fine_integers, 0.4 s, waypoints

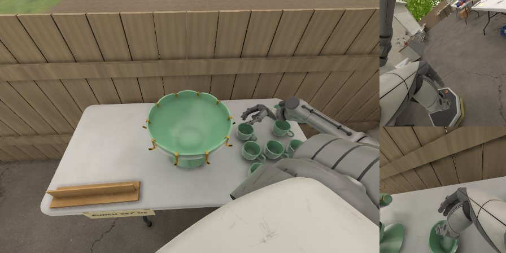R 395 -616 89, 36 72 -59, 80 -57 -21, 31, tips 15 27 134, 26 74 135, 7 74 135, -11 43 71. L 484 298 353, 0 0 -100, 93 -37 0, 21, tips 14 -25 134, 16 -76 135, 7 -47 80, -11 -43 71. Base. Head -38 50. Camera 114 -48 726, 50 -39 -77, -61 -79 0
39461,-61627,8871,-21733,-9848,-9340,3096,1467,2678,13398,2598,7412,13540,723,7375,13544,-1071,4342,7093,48395,29815,35283,25952,17670,29,2072,1435,-2482,13389,1636,-7642,13526,698,-4705,8015,-1078,-4335,7088,0,0,0,-6567,8783

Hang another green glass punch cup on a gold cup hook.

39423,-61760,7313,-21731,-9845,-9339,1927,1591,3276,13397,2600,6722,13544,722,6646,13547,-1086,4389,7051,48414,29813,35272,25949,17668,23,2020,1469,-2402,13391,1628,-7610,13521,693,-4726,8028,-1079,-4364,7079,1,0,-2,-6567,8783
